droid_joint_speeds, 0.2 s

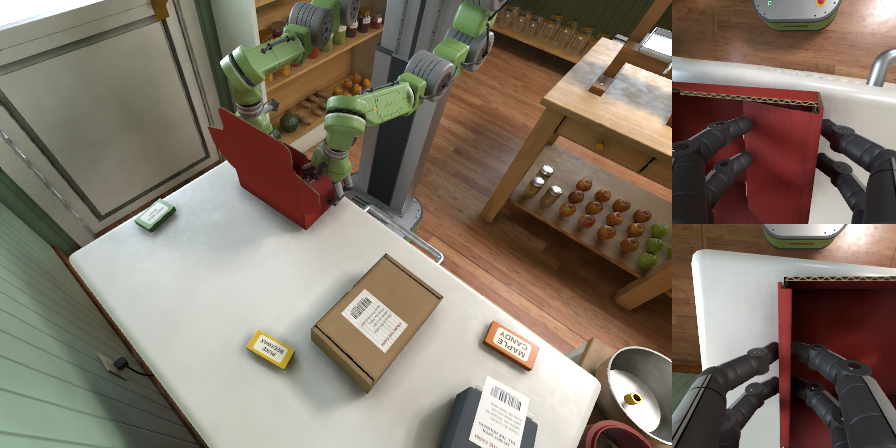R joints -12 2 78 21 45 -127 -35, 556 -100 947, 0 0 -100, -3 100 0, 2, tips 18 -8 146, 18 10 146, -18 9 146, -18 -9 146. L joints -6 -10 82 31 57 -128 -35, 527 102 940, 0 -20 -98, -2 98 -20, 59, tips 18 38 146, 18 -37 147, -18 -38 147, -18 37 147. Torso joints 745. Base. Camera 1011 468 1623, -49 -32 -81, -61 79 5

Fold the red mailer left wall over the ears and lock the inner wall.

[0.00, -0.01, 0.01, 0.00, 0.00, 0.00, 0.00, 1.00, 0.000, 0.000, 0.000, 0.000, 0.000, 0.000, 0.000, 0.000, 0.000, 0.000, 0.000, 0.000, -0.01, -0.14, 0.02, 0.18, -0.11, 0.07, -0.10, 0.61, 0.000, -0.028, 0.000, 0.000, 0.044, -0.006, 0.000, 0.045, -0.007, 0.000, -0.045, -0.005, 0.000, 0.000, 0.000, 0.00]
